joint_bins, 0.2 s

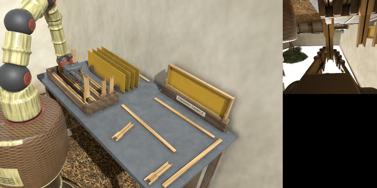R joints -2 31 33 104 -47 97 -8, 309 -187 194, -66 -75 -2, 75 -66 0, 26. Torso joints 265. Base. Camera -699 -638 895, 81 11 -58, 19 -98 8

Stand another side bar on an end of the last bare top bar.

122 139 133 123 124 125 136 28 128 128 128 128
